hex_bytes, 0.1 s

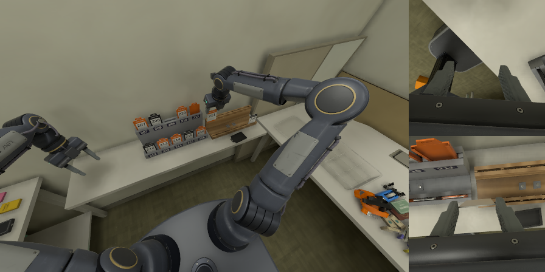R 44 460 544, -15 93 34, 92 0 39, 53. L -483 524 263, 29 95 -10, 33 0 94, 65. Base. Camera 684, 0 78 63, 100 0 0

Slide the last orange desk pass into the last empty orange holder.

8C377C7668157ED80A91F80080080080080080069C800800800
